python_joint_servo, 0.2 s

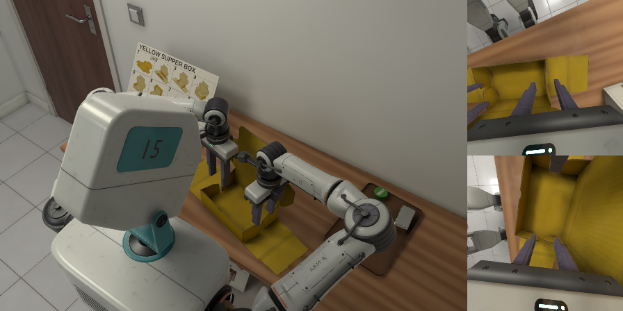R joints 116 24 -110 103 -69 73 -5, 429 -61 75, 3 5 -100, 98 -22 2, 48. L joints 106 31 -98 95 -76 89 -132, 469 123 86, -1 -1 -100, 25 97 -1, 48. Torso joints 222. Base. Camera -214 -386 1064, 58 38 -72, 56 -83 0
right.servo_j([2.021, 0.417, -1.922, 1.794, -1.207, 1.279, -0.088])
right.gripper.move(0.048)
left.servo_j([1.844, 0.536, -1.715, 1.650, -1.327, 1.550, -2.300])
left.gripper.move(0.048)
torso.move(0.222)
base.move(0.000, 0.000, 0.000)

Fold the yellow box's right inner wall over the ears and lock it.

right.servo_j([2.005, 0.416, -1.932, 1.788, -1.209, 1.275, -0.094])
left.servo_j([1.842, 0.529, -1.715, 1.641, -1.336, 1.550, -2.329])
